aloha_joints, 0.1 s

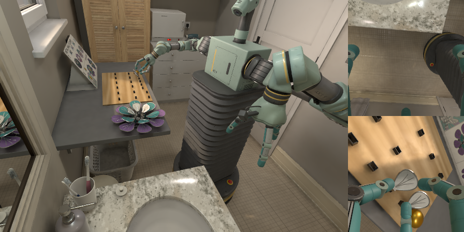R joints 117 120 -122 118 -133 54 -116, 348 -597 81, 68 -14 -72, 18 -92 35, 41, tips 0 -28 147, 25 15 147, -24 14 147. L joints 114 78 -87 104 -141 151 -101, 373 476 276, 0 0 -100, 40 -91 0, 142, tips 0 82 147, 71 -41 147, -71 -41 147. Torso joints 346. Base. Camera 818 707 645, -44 -69 -58, -87 48 9
[1.991, 1.365, -1.525, 1.807, -2.466, 2.640, -1.766, 1.00, 0.000, 0.082, 0.147, 0.071, -0.041, 0.147, -0.071, -0.041, 0.147, 2.049, 2.089, -2.134, 2.059, -2.315, 0.946, -2.023, 0.29, 0.000, -0.028, 0.147, 0.025, 0.015, 0.147, -0.024, 0.014, 0.147, 0.346, 0.000, 0.000, 0.000]

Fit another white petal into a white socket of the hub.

[1.991, 1.364, -1.525, 1.806, -2.466, 2.640, -1.765, 1.00, 0.000, 0.082, 0.147, 0.071, -0.041, 0.147, -0.071, -0.041, 0.147, 2.079, 2.057, -2.196, 2.024, -2.330, 0.910, -1.989, 0.29, 0.000, -0.028, 0.147, 0.025, 0.015, 0.146, -0.024, 0.014, 0.147, 0.346, 0.000, 0.000, 0.000]
